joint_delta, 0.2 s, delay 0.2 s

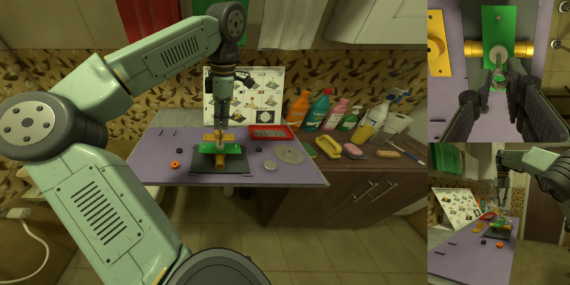R joints -61 120 64 99 55 107 36, 639 12 190, 0 0 -100, -100 -6 0, 17. Torso joints 606. Base. Camera 240 6 440, 76 6 -65, 7 -100 0

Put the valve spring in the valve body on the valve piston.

R494479516536517475489497 B500500500
